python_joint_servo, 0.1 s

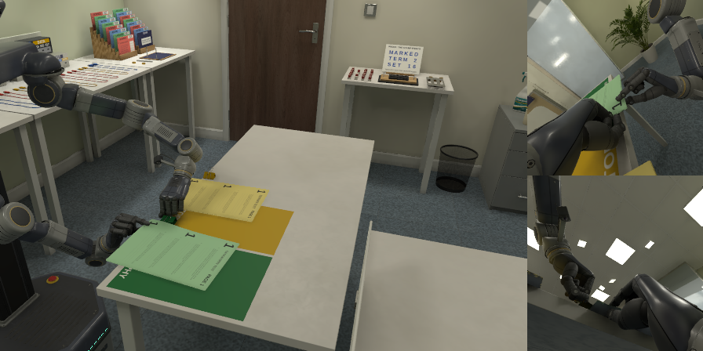R joints -15 33 -89 27 -85 -106 152, 532 12 767, 99 5 14, -13 -13 98, 0, tips 16 40 125, 18 54 126, 6 45 63, -10 43 56, -22 42 51. L joints 31 69 -87 51 124 -64 -85, 572 83 757, 3 -25 -97, -4 97 -26, 0, tips 34 -65 102, 20 -42 63, 6 -40 58, -10 -37 59, -22 -37 54. Torso joints 468. Base. Camera 1167 -910 1490, -25 86 -45, 96 29 3
right.servo_j([-0.262, 0.584, -1.548, 0.474, -1.488, -1.852, 2.652])
right.gripper.move(0.000)
right.move_thumb(0.016, 0.040, 0.125)
right.move_index(0.018, 0.054, 0.126)
right.move_middle(0.006, 0.045, 0.063)
right.move_ring(-0.010, 0.043, 0.056)
right.move_little(-0.022, 0.042, 0.051)
left.servo_j([0.539, 1.196, -1.514, 0.891, 2.159, -1.114, -1.478])
left.gripper.move(0.000)
left.move_thumb(0.034, -0.065, 0.102)
left.move_index(0.020, -0.042, 0.063)
left.move_middle(0.006, -0.040, 0.058)
left.move_ring(-0.010, -0.037, 0.059)
left.move_little(-0.022, -0.037, 0.054)
torso.move(0.468)
base.move(0.000, 0.000, 0.000)

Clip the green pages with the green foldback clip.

right.servo_j([-0.349, 0.599, -1.496, 0.419, -1.442, -1.860, 2.645])
right.move_thumb(0.017, 0.060, 0.117)
right.move_index(0.020, 0.033, 0.117)
right.move_middle(0.007, 0.045, 0.063)
right.move_little(-0.021, 0.041, 0.052)
left.servo_j([0.510, 1.174, -1.520, 0.835, 2.158, -1.126, -1.502])
left.move_index(0.021, -0.041, 0.063)
left.move_middle(0.005, -0.041, 0.069)
left.move_ring(-0.010, -0.038, 0.059)
left.move_little(-0.022, -0.037, 0.055)
torso.move(0.467)
